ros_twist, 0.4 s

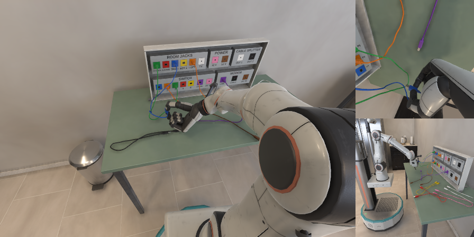R 556 158 113, 39 92 -4, 0 -4 -100, 0, tips 27 52 154, 26 80 156, 9 64 89, -14 61 79, -31 59 72. Base. Camera 22 148 583, 71 -7 -70, -10 -100 0

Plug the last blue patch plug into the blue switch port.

twist: {linear: {x: 0.191, y: 0.036, z: -0.011}, angular: {x: 0.05, y: 0.01, z: 0.03}}
gripper: {position: 0.000}
thumb: {thumb_x: 0.000, thumb_y: 0.000, thumb_z: 0.000}
index: {index_x: 0.000, index_y: 0.000, index_z: 0.000}
middle: {middle_x: 0.000, middle_y: 0.000, middle_z: 0.000}
ring: {ring_x: 0.000, ring_y: 0.000, ring_z: 0.000}
little: {little_x: 0.000, little_y: 0.000, little_z: 0.000}
cmd_vel: {linear: {x: 0.000, y: 0.000}, angular: {z: 0.000}}
